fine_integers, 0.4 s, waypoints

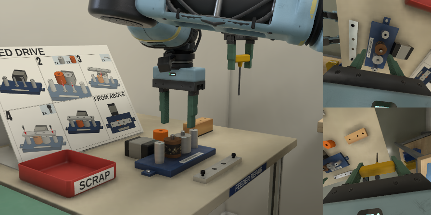R 455 -311 210, 0 0 -100, -20 -98 0, 79. L 465 37 105, 0 0 -100, 100 -6 0, 60. Base. Camera 55 748 289, 53 -83 -19, -84 -54 0
45451,-31100,20985,-31217,3161,-18,7925,46482,3666,10477,22788,21550,16,6035,0,0,0

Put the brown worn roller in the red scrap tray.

45433,-31089,21044,-31214,3160,-20,6929,47587,3783,10477,22771,21515,85,6035,-4,1,-1
